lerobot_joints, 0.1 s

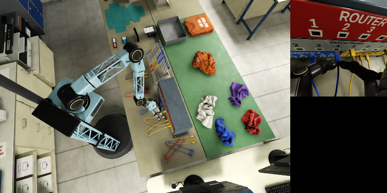R joints 21 82 -21 118 13 -53 111, 438 -470 118, 30 -64 -71, -79 -58 18, 6, tips 0 -17 159, 30 127 155, 0 12 162, -30 121 161. Torso joints 865. Camera -26 -639 1659, 30 22 -93, 48 -88 -5
{"j1.pos": 21.1, "j2.pos": 82.0, "j3.pos": -20.8, "j4.pos": 117.9, "j5.pos": 13.1, "j6.pos": -53.3, "j7.pos": 110.7, "grip.pos": 4, "thumb_x.pos": 0.0, "thumb_y.pos": -16.8, "thumb_z.pos": 159.1, "index_x.pos": 30.3, "index_y.pos": 126.6, "index_z.pos": 155.2, "middle_x.pos": 0.0, "middle_y.pos": 12.4, "middle_z.pos": 161.5, "ring_x.pos": -30.3, "ring_y.pos": 120.6, "ring_z.pos": 160.6, "t1.pos": 864.7}

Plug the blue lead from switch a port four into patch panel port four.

{"j1.pos": 21.0, "j2.pos": 81.9, "j3.pos": -20.7, "j4.pos": 117.5, "j5.pos": 13.7, "j6.pos": -52.7, "j7.pos": 110.6, "grip.pos": 0, "thumb_x.pos": 0.0, "thumb_y.pos": -4.9, "thumb_z.pos": 151.2, "index_x.pos": 30.3, "index_y.pos": 126.0, "index_z.pos": 155.6, "middle_x.pos": 0.0, "middle_y.pos": -6.5, "middle_z.pos": 149.2, "ring_x.pos": -30.3, "ring_y.pos": 125.3, "ring_z.pos": 155.9, "t1.pos": 864.7}
